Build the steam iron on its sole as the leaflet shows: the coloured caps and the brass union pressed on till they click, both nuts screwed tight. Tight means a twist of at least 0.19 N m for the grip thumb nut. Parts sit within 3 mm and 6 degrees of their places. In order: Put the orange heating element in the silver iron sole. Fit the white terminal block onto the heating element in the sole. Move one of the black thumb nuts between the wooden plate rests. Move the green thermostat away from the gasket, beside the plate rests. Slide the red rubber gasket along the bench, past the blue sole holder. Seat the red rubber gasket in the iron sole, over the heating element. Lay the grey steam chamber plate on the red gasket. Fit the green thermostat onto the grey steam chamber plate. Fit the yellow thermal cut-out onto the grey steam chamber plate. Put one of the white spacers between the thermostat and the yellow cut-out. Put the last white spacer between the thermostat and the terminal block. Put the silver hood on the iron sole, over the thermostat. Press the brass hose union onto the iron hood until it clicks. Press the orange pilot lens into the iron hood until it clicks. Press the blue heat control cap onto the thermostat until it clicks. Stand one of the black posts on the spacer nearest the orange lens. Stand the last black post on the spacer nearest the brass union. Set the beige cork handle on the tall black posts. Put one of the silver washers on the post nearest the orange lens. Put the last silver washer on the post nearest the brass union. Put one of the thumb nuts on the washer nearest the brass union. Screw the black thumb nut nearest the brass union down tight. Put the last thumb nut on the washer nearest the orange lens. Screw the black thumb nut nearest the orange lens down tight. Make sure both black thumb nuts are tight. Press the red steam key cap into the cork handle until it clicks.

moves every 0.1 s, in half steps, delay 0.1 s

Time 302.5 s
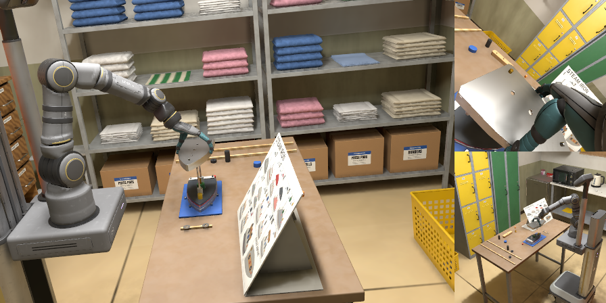C521 R463631608501600500599499488081t513485600i518600597m503599600e382549562

R503504539503482500500
R503500518
hold
hold
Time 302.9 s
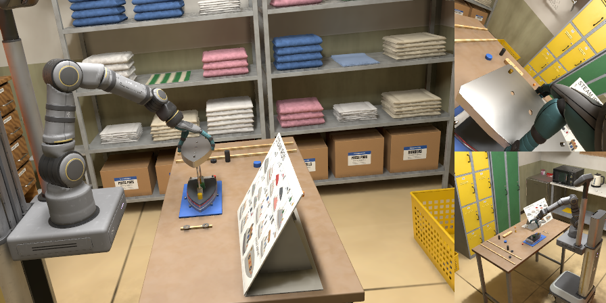C521 R464632615501600501600499498081t513485600i517600597m503599600e384550566

hold
Rt499520505i500490504m502489502
hold
hold
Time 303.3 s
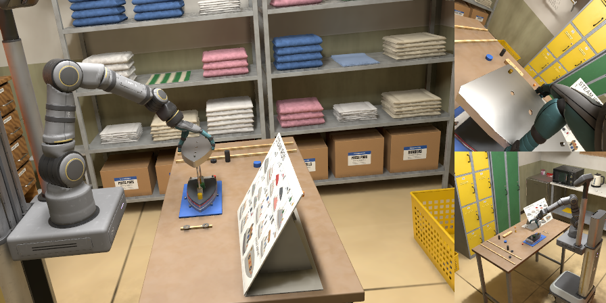C521 R464632615501600501600499499081t513485600i518600597m503599600e384550566

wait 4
R501498496
hold
hold
hold
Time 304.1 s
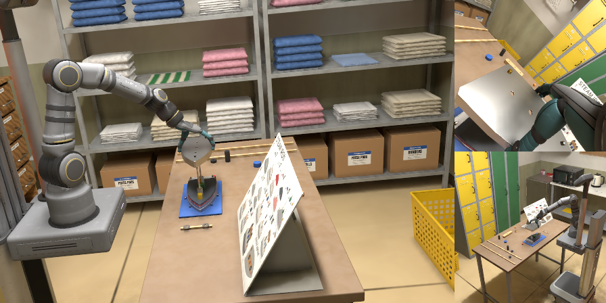C521 R464632615501600501600499499081t512485600i518600597m504599600e384550566

hold
R500514497498500499500
R500530497497500497500
R498540496
R498540496
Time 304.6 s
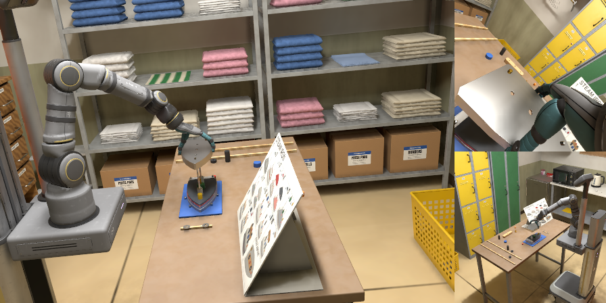C521 R464635614502600500600498499081t512485600i518600597m504599600e384551567

R498534499498500499500t501520505m500489502
R500528497
R500522497
R500518497
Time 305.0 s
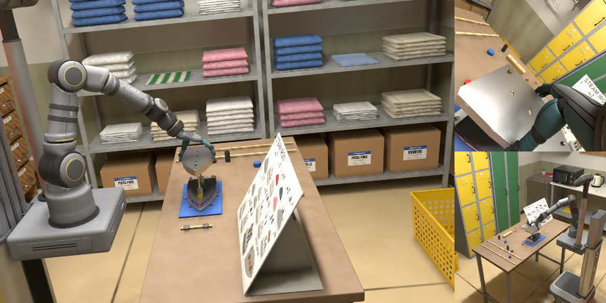C521 R464641614503600499600497499081t513485600i518600597m503599600e386551570

R500516497
R501514498
R501510498
hold
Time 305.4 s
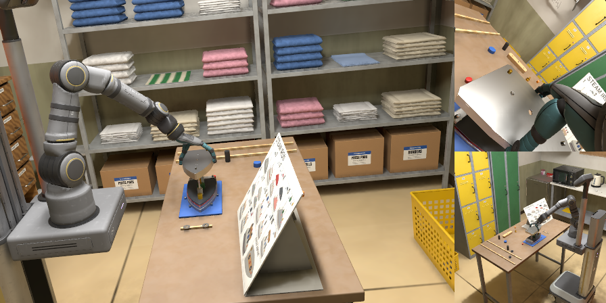C521 R464643614503600499600497499081t513485600i518600597m503599600e386552571

hold
hold
R500516497
R500534497e505510528
R501552498
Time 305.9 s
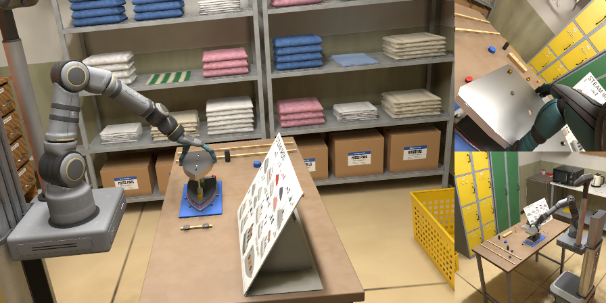C521 R464644614503600499600497499081t513485600i518600597m503599600e387552572

R501558498
R500560497
R500558497
R500554497
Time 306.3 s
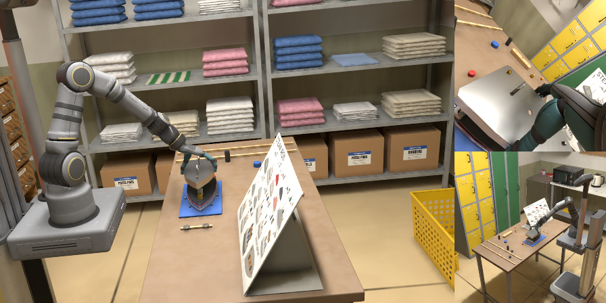C521 R464653614503600499600497499081t513485600i518600597m503599600e388555579

R500548497
R500538497
R501530498t499516505i499493503m501491502
R501518498t500505502i500498501m500497501
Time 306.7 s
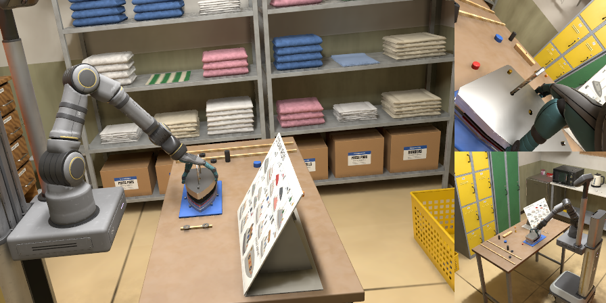C521 R464662614502600499600498499081t513485600i518600597m503599600e390559585

Rt500499500i500501500m500501500
Rt500499499i500501499m500501499
Rt501499499i500502498m500502498
Rt500499499i500502498m500502498
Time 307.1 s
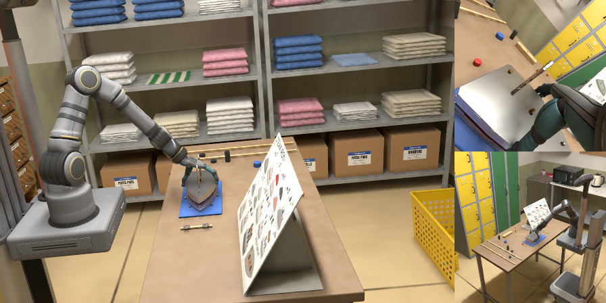C521 R464664614503600499600497499081t512482599i518602596m503601599e390560588

Rt500495497i500506496m500507495
Rt499489491i500506496m500508494
Rt500490493
hold
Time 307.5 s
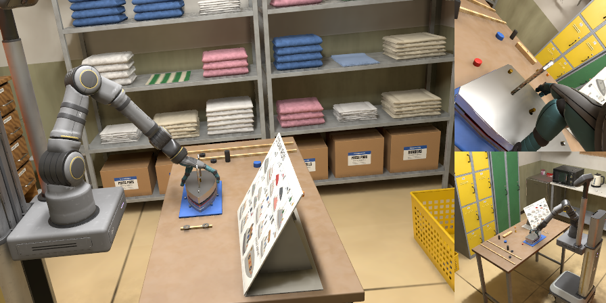C521 R464664614503600499600497499081t513476596i518607592m503607594e390560588

Rt500498498
Rt500499499i499500500
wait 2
R501472498
R501442498
R500406497
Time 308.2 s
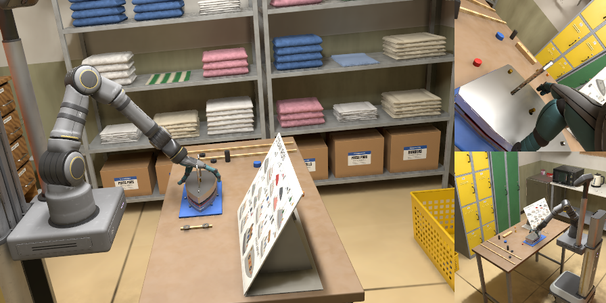C521 R464664614503600499600497499081t513470590i518609591m503610592e390560587

R500382497
R500370497
R500374497
R500394497
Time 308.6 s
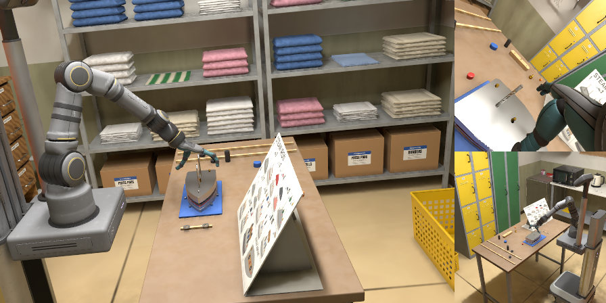C521 R464647614503600499600497498081t513470590i517609591m503610592e387553574

R501420498
R500452500
R501474498
hold
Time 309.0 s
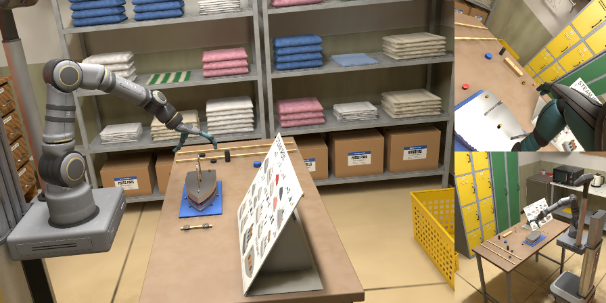C521 R464633614503600499600497499081t513470590i517609591m503610592e383550567

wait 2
R501500498
Ri500499501
Rt500503504i501495505m501497503
Rt501509508i502488509m502491507
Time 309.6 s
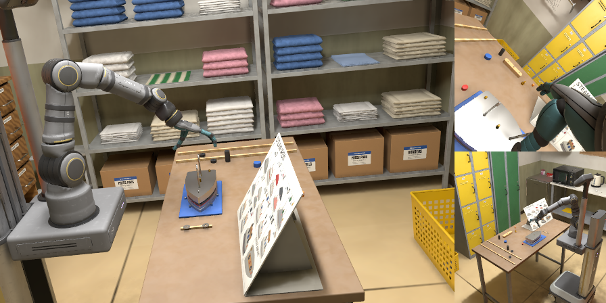C521 R464631614503600499600497499081t513470590i517609591m503610592e383550566

Rt500515511i502481512m502488509
Rt502516509i502488508m502487509
Ri501490505m501487507
Rt500506502i500496502
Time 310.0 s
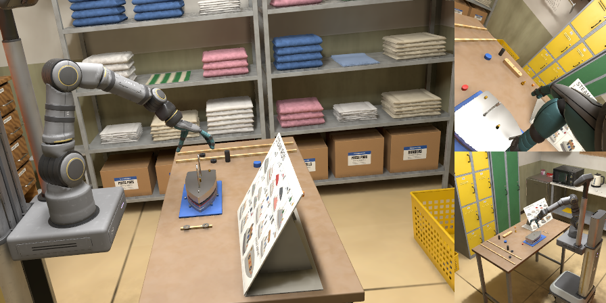C521 R464631614503600499600497499081t513483601i520593602m505598601e383550566

hold
hold
Rt499500500 B501501500
B503508499
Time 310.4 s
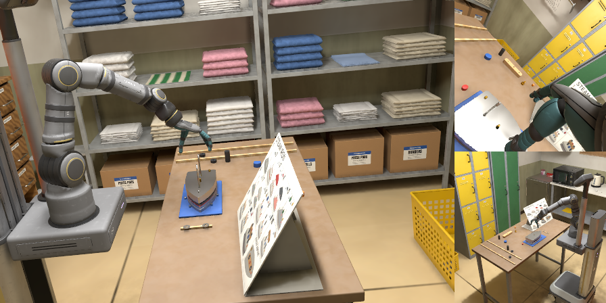C521 R464631614503600499600497499081t513490603i520589604m506590605e383550566

B509520498
B515533498
R505502507499500502500 B520544497
R503502503 B523551496
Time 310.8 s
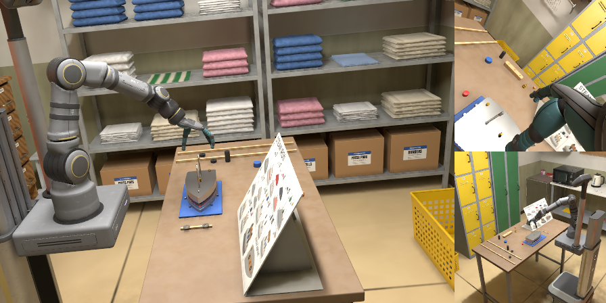C521 R467631621503600499600497498081t512490603i520589604m506589605e387550574

B524554496
B523552496
B521546497
B517536497
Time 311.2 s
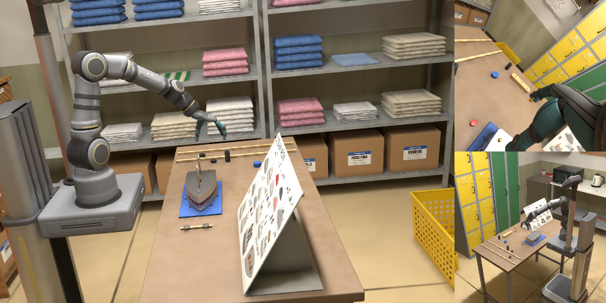C521 R477632643502600499600498497081t512490603i520589604m506589605e396550596

B511523498
B504510499
hold
hold
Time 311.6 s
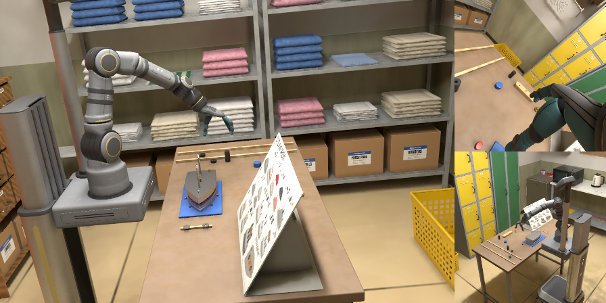C521 R483632653502600499600498496081t512490603i520589604m506589605e401550606

hold
hold
hold
hold
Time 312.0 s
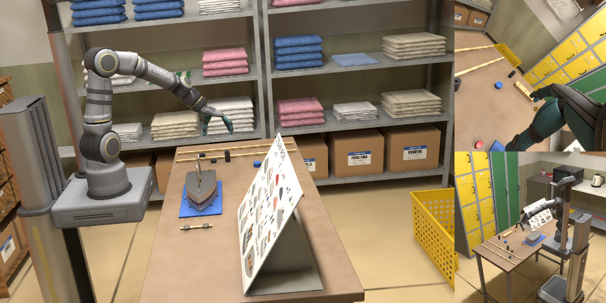C521 R482632653502600499600498496081t512490603i520589604m506589605e401550606

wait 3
R523512483t500504501i500499500m500498500
R548528465t500512501i500494501m500493500
R578546446502498501500t500517501i500489501m500488500
R595556431t500514500i500486500m500488500
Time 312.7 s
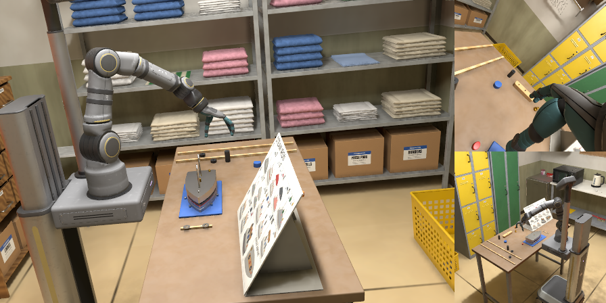C521 R485633651502600499600498496080t513494604i520587605m506587605e402551607

R606562425502498501500t500513500i500488500m500488500
R610564420t500507500i500489500m500488500
R613566420502498501500t500507500i500489500m500488500
R614566419t500505500i500495500m500495500
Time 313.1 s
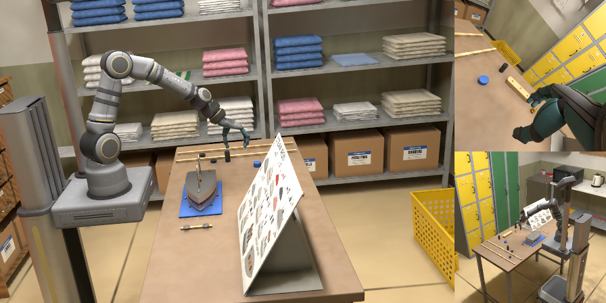C521 R500642640501600499600499497048t513511604i520571605m506571605e412555612

R614566419t500500501
R613566417501498498500t501506500i500498500m500497500
R610566420503496500500t500501500m500498500
R603564425t500508498i500496499m500496499
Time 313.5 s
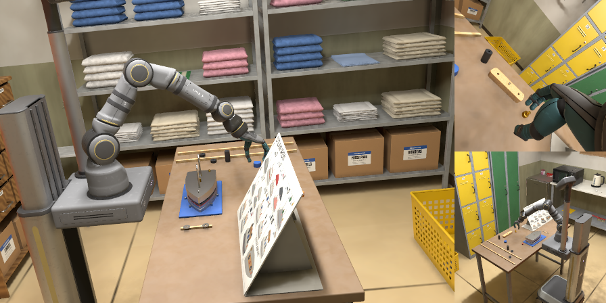C521 R516652629500600499600500498039t513514605i520565605m506566605e428563611

R579558441t500499500i500499500m500499500
R552552460
R525534480
hold
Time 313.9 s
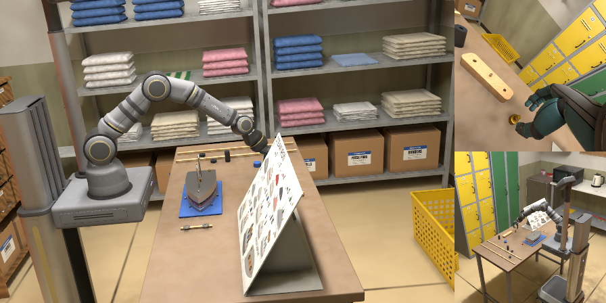C521 R532663618499600500600501500033t513517604i520563605m505563605e441573604

R504506498
R501502498
hold
hold
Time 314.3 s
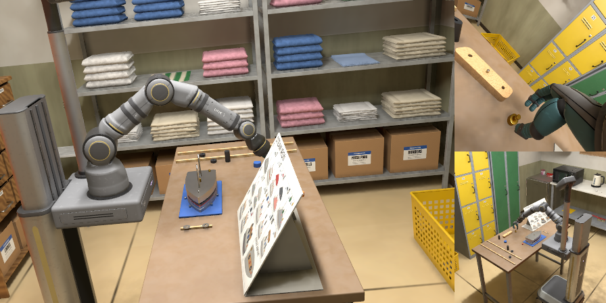C521 R534665617500600500600500500034t513516605i520563605m505563605e443575604

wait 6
R499498502
hold
hold
hold
R500500497
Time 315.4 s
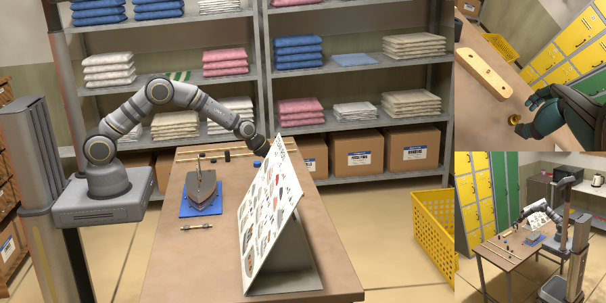C521 R533665617500600500600500500034t513516605i520563605m505563605e443575604

hold
R501512498
R503532500
R504548498
R504556498
R501548498
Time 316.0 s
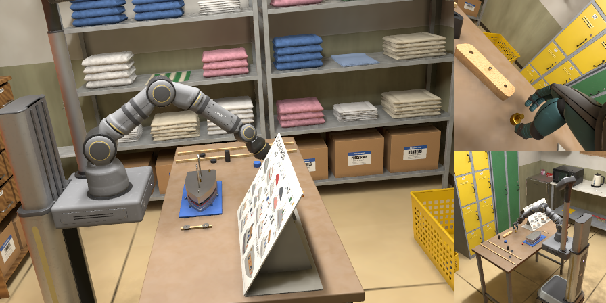C521 R534669617500600500600500500034t513516605i520563605m505563605e444577604

hold
R498514499
hold
Rt500505500i500495500m500495500
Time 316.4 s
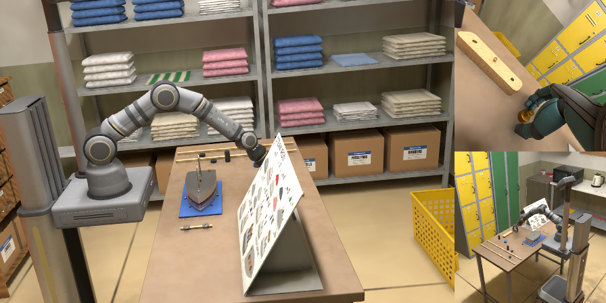C521 R534675617500600500600500500034t513516605i520563605m505563605e446581606

hold
Rt500505500i500495500m500495500
Rt500505500i500495500m500495500
Rt500505500i500495500m500495500
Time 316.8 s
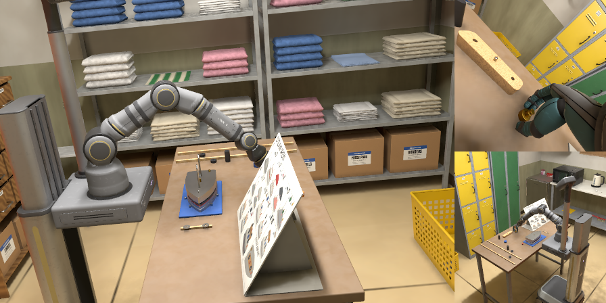C521 R534675617500600500600500500026t513520605i520558605m505558605e446581606

Rt500505500i500495500m500495500
Rt500505500i500495500m500495500
Rt499500500i500498500m500495500
Rt500503499m500499499
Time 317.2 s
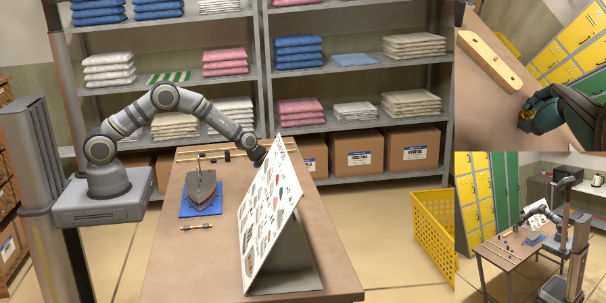C521 R534675617500600500600500500017t513524605i520553606m505553605e446581606

Rt500507498i500497499m500499499
Ri500498499
Ri500497499m500498499
hold
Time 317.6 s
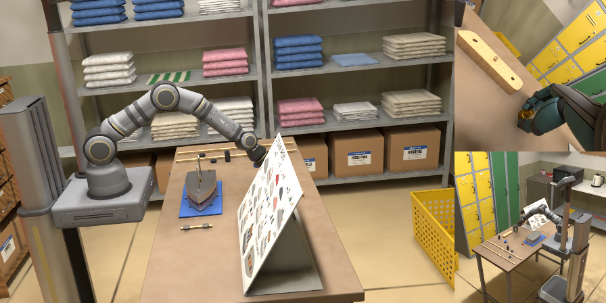C521 R534675617500600500600500500015t513524605i520553606m506552605e446581606

Rt501505499i499497499
hold
hold
R497474500500502500500
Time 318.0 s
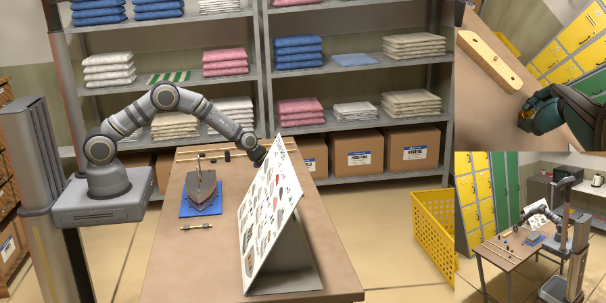C521 R534675617500600500600500500015t513525605i520553605m506552605e446581606

R490450502500506500500
R460436513500516500500
R425438523500526500500
R397444531500536500500
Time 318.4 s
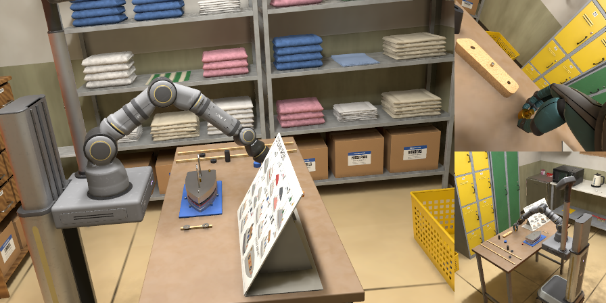C521 R532670618500600500600500497015t513524605i520553605m506552605e443577607

R382450534500544500500t501506498
R375452533500548500500i500496499m500497499
R374454534500550500500t501507498
R374454534500550500500e382462552
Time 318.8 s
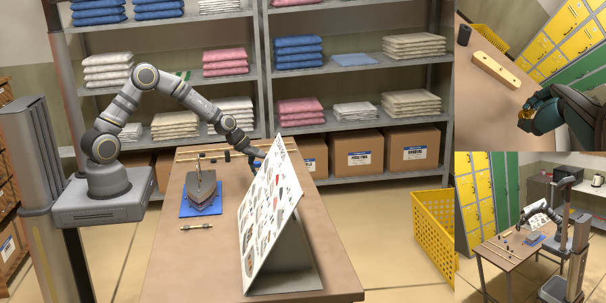C521 R515662623500600500597500476015t513525604i520553605m506552605e427567621

R374456534499550502500i499496499e388466533
R374458534499548502500
R374458534499548502500
R378460532499546502500
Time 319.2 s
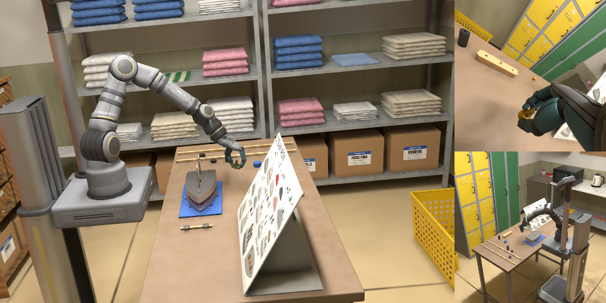C521 R495655629500600501587500451015t513525604i520552605m506552605e409561628

R388466530499544502500
R414484521499534502500
R443502514499522502500
R471510507499512502500
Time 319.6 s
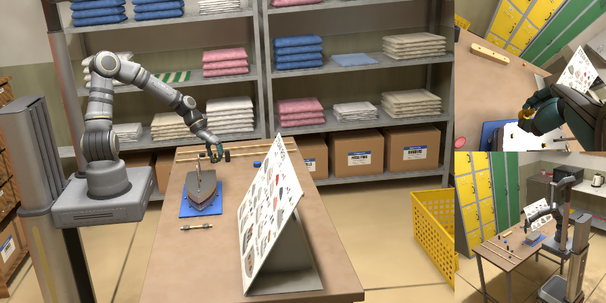C521 R477649634500600501574500432015t513525604i520552605m506552605e396557626

R487508502
hold
hold
hold
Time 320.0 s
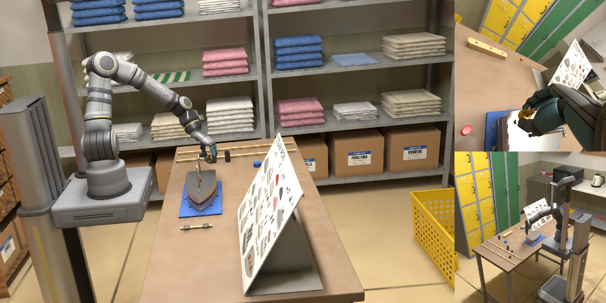C521 R473651635500600500570500428015t513525604i520552605m506552605e395557627

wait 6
R497518495501500496500t501510497i499494498m499495498
R492534491501500490500t502516495i498491497m499492497
R492542491501500490500t502518495i498490497
R495538493
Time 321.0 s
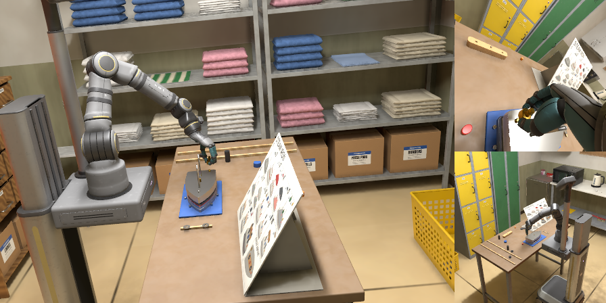C521 R473653635502600500570499429013t513526604i520552605m505551605e394558628

R500532494t501512497i499492498m500496499
R501526496501500498500m500496498
Rm500495498
R501508498
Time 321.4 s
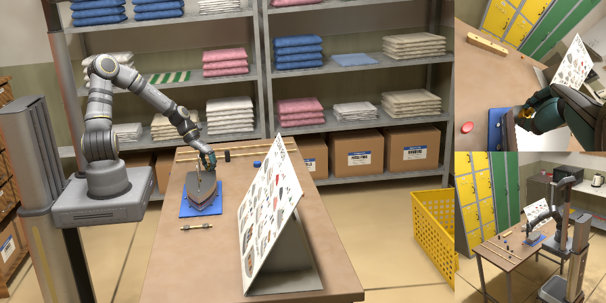C521 R472659634505600501570497428013t513526604i520552606m505551605e394561633

hold
Rt501514496i499491497
Rt501515495i498490496m500494497
Rt501517494i498489496m500493497
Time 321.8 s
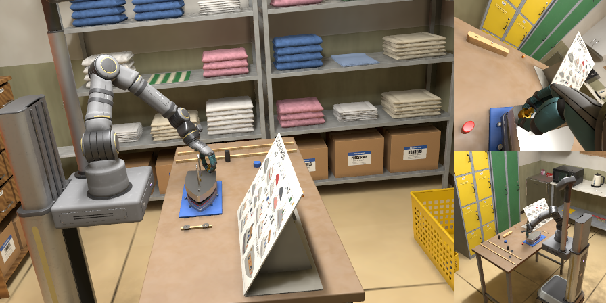C521 R472660634505600501570497429013t513526604i520552606m505551605e394561633

hold
Rm499493497
Rt502524490i498486495m499490495
Rt503525490m499489495
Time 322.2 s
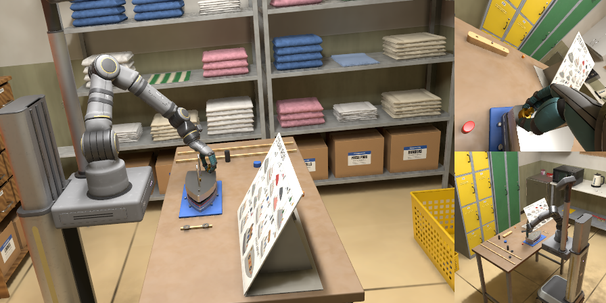C521 R472660634505600501570497429012t513526604i520552605m506551605e394561633

Rt501513496i498493498m500494498
Rt500499500i499500500m501500500
Rt500498500i499501500m500501500
Rt500498500i500501500m500502500
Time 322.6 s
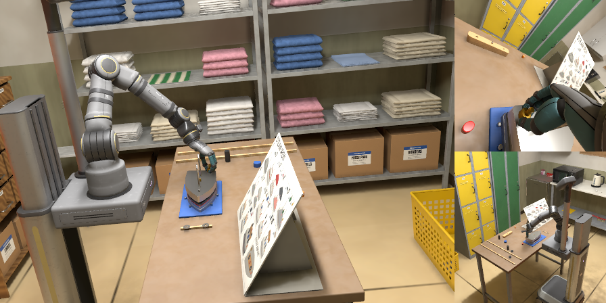C521 R472660634505600501570497429013t513526604i520553606m506551605e394561633

Rt500498500i500502499
Rt500497500i500502499m500502499
Rt500492500i500507499m500507499
Rt500491501i500505500m500507500
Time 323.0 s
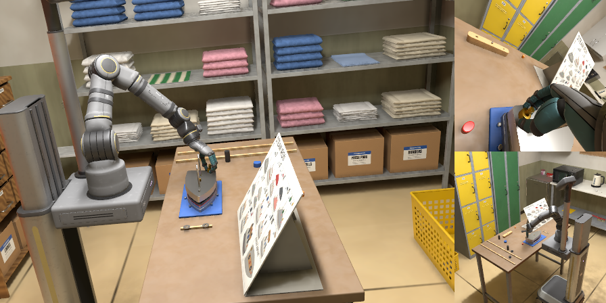C521 R472660634505600501570497429017t513525604i520555605m506554605e394561633

Rt500490501
Rt500492501
R501490498
R501474498
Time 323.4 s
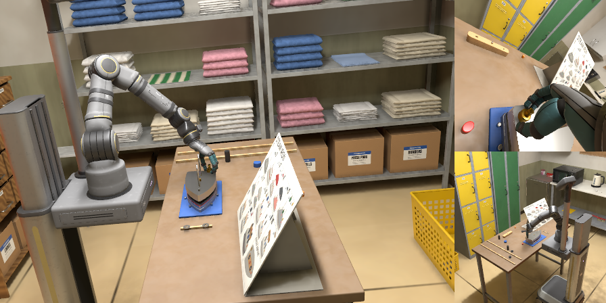C521 R472660634505600501570497429030t513517604i520560605m506560605e394561633

R501458498
R501450498t500502500
R501458498t500504500
R501472498
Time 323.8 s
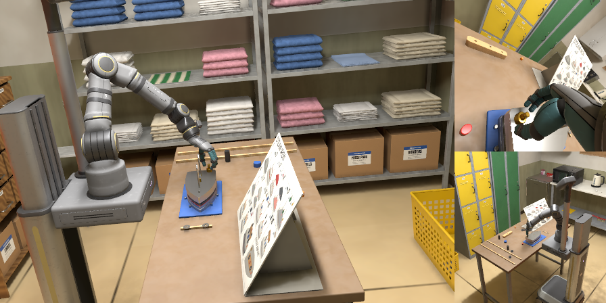C521 R472654634505600501570497429033t513514605i520560605m506560605e393558629

hold
hold
Rt500506499i500496500m500495500
hold
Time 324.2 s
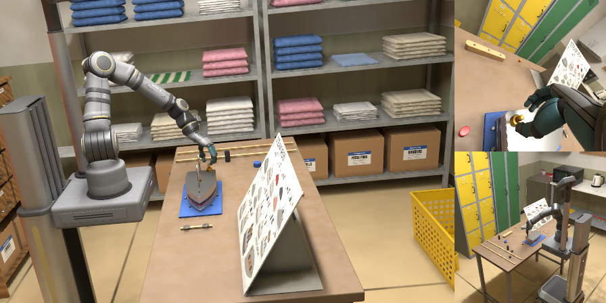C521 R472651634505600501570497429030t513518605i520560605m506560605e392557627

Rt500505500i500496500m500495500
Rt500503500i500496500m500495500
Rt500503500i500496500m500495500
Rt500503500i500496500m500495500
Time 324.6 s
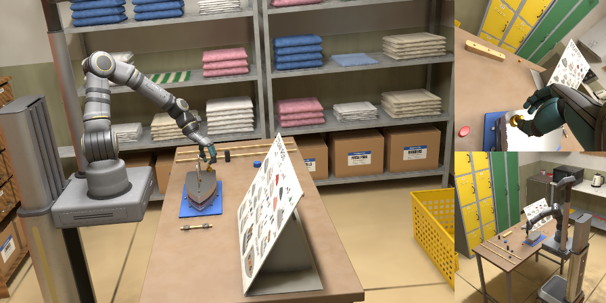C521 R472651634505600501570497429019t513523604i520555605m506554605e392557627

Rt500503500i500496500m500495500
Rt500504500i500496500m500495500
Rt499504500i499495500m500495500
Rt499504500i499495500m500495500
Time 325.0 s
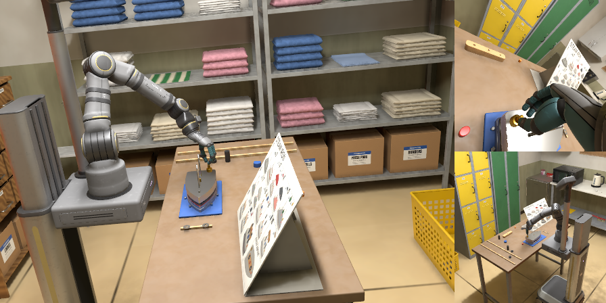C521 R472651634505600501570497429010t513527604i521551605m506548605e392557627

Rt500504500i500495500m500495500
Rt500504500i500495500
Rt500504500i500495500
Rt500504500i500497500
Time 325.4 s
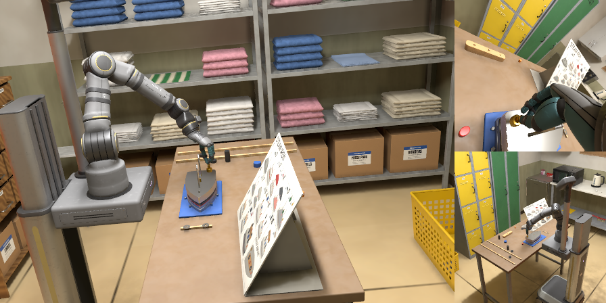C521 R472651634505600501570497429001t513531604i520545605m506543605e392557627

R501504498
R501510498t501507497i499495498m499496498
R501514498t502516494i497492497m499492496
R501516498t502518492i497491496m499491495
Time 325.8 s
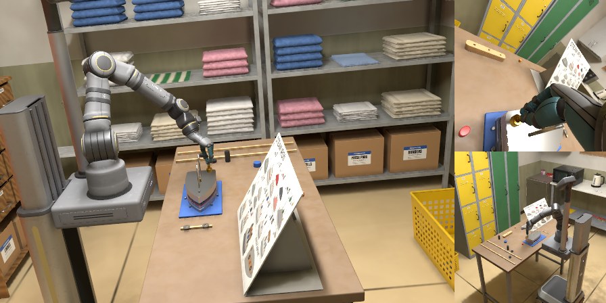C521 R472651634505600501570497429000t513534605i520542606m506542606e392557627

R501516498t501509497i499496498m499496498
Rt500504498m498496499
Rt500504498
Rt500505498
